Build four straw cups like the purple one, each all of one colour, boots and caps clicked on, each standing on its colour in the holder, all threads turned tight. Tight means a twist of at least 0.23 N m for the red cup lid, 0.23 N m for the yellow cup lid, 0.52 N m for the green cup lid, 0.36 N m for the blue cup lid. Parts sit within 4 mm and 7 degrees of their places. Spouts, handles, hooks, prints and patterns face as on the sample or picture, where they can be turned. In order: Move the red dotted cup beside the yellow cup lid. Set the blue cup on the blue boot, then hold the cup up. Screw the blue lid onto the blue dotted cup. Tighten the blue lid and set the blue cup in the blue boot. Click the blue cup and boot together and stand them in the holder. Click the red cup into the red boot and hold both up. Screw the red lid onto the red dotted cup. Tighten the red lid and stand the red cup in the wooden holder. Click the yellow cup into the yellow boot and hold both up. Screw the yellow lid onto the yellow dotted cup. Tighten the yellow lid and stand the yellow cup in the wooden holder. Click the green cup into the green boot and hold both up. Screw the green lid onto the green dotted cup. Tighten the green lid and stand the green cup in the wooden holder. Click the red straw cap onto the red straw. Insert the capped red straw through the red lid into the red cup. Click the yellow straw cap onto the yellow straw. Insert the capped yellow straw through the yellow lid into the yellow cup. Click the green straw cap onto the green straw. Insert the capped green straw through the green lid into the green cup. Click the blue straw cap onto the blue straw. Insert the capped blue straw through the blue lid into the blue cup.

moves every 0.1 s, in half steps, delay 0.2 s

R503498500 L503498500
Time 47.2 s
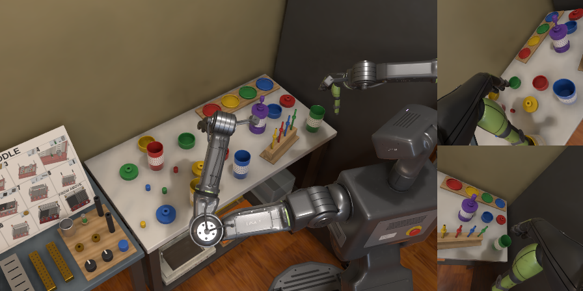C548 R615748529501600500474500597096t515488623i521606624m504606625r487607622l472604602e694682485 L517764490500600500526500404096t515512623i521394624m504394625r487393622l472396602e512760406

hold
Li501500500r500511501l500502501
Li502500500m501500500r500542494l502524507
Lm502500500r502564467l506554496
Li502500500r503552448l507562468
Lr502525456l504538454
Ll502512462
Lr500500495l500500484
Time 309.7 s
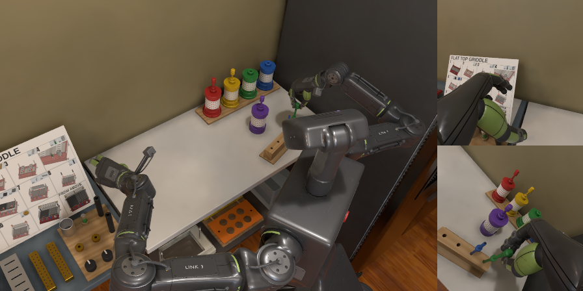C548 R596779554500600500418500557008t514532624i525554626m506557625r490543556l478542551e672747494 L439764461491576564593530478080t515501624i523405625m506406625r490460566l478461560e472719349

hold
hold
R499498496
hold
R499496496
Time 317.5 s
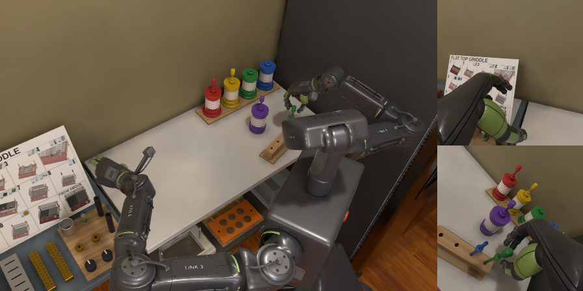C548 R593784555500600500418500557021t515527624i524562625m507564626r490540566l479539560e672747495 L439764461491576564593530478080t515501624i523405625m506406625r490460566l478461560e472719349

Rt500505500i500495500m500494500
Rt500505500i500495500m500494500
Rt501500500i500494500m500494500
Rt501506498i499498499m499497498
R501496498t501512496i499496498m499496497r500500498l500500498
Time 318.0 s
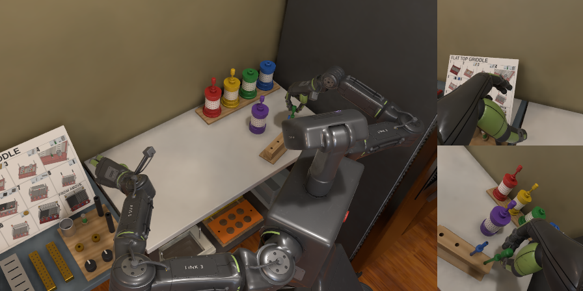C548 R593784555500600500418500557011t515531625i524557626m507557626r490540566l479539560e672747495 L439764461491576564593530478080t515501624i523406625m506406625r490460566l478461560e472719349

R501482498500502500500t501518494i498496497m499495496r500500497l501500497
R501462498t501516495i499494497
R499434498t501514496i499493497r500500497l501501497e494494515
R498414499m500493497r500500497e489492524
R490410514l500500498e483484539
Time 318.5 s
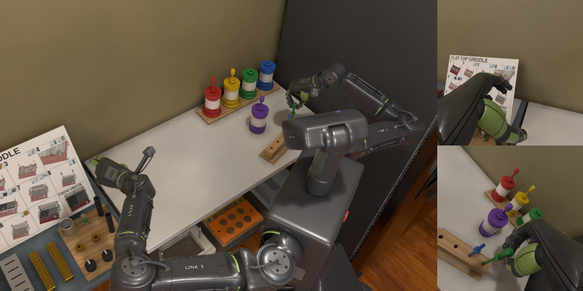C548 R594777555500600500418500558008t515534624i524557625m506557625r490540563l479539557e671746497 L439764461491576564593530478080t515501624i523405625m506406625r490460566l478461560e472719349

R479418531502502501500r500500497l500500498e470476556
R461438558502506501500e458474569
R447456581502508501500i498493498r500501497l500501498e442472582
R436470594504508501500
R433474600504508501500
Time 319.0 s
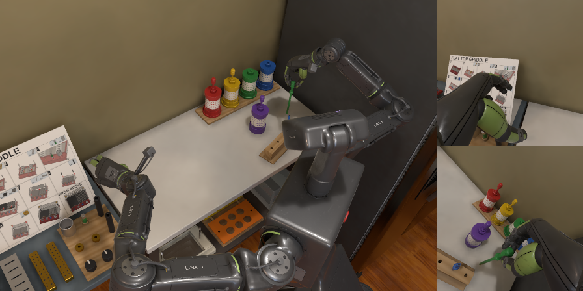C548 R584758570499600501421499561008t515533624i524557625m506557625r491540558l479540553e661740513 L439765461491576564593530478080t515501624i523405625m506406625r490460566l478461560e472719349

R435472600504508501500r499501499l500501498
R435472598506508502500
R435472598506510502500
R437474599506510502500r500501499
R441480594506508502500
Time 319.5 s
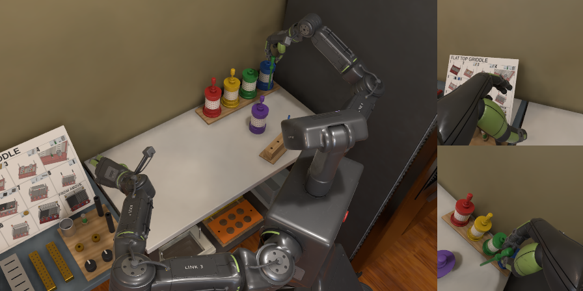C548 R568752595498600503425497566008t515533624i524557625m506557625r490541557l478541551e639734532 L439765461491576564593530478080t515501624i523406625m506406625r490460566l478461560e472719349

R448484583506508502500e404476533
R463492560e428478520
R480496536504504501500
R494498515
hold
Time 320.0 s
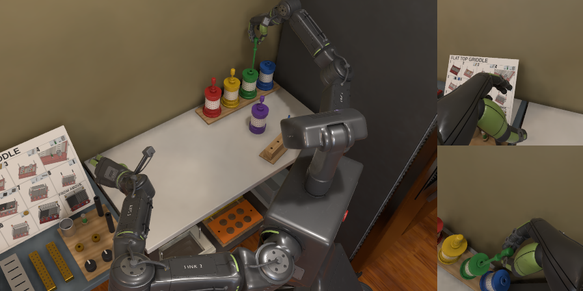C548 R555749615497600505429495570008t515533624i524557625m506557625r490542556l478541551e617729539 L439765461491576564593530478080t515501624i523405625m506406625r490460566l478461560e472719349

hold
hold
R501498498502500499500
hold
hold
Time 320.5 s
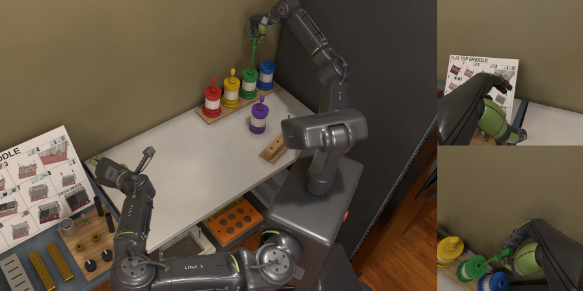C548 R555749615498600506429494570008t515533624i524557625m506557625r490542556l478541551e617728539 L439764461491576564593530478080t515501624i523405625m506406625r490460566l478461560e472719349

R502502499498500501500
R502506499495500503500
R501508498
R501508498
R501508496
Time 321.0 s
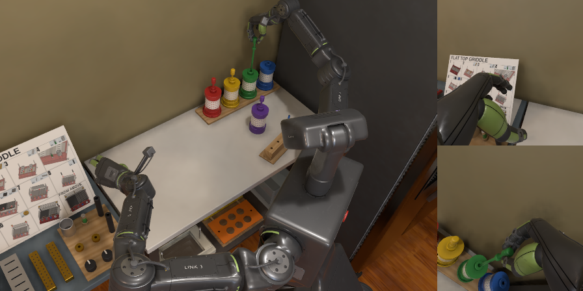C548 R555751616497600504429495571008t515533624i524557625m506557625r490542556l478541551e616729540 L439764461491576564593530478080t515501624i523405625m506406625r490460566l478461560e472719349

R501508496
R501504496
hold
hold
Rt500514496i498492497m500494498r500501500
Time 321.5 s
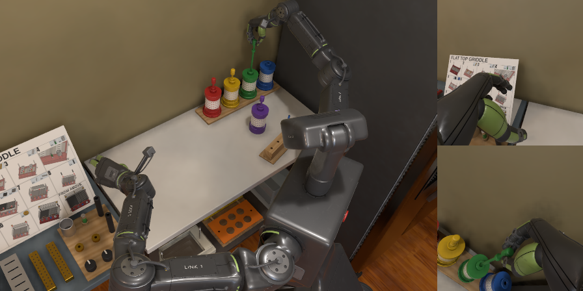C548 R555753616497600504429495571008t515533624i524557625m506557625r490542556l478541551e617730539 L439764461491576564593530478080t515501624i523405625m506406625r490460566l478461560e472719349

hold
R503496497
hold
hold
hold
R501512496
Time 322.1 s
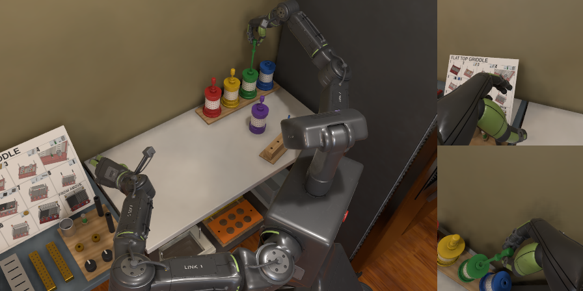C548 R556753616497600504429495571009t514534624i524557625m507557626r490543556l478541551e617730539 L439764461491576564593530478080t515501624i523406625m506406625r490460566l478461560e472719349

R500530494
R502552494
R499566496502500499500
R501572496
R499568496502500499500
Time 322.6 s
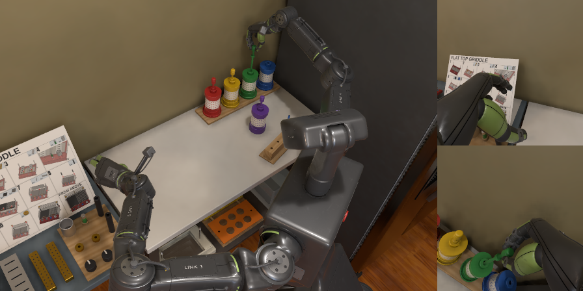C548 R556764615498600505429495571009t514534624i524557625m507557626r490543556l478541551e621733539 L439764461491576564593530478080t515501624i523406625m506406625r490460566l478461560e472719349

R499556496
R499540496
R499520496t502513495m499493496
R501508496
R501502496
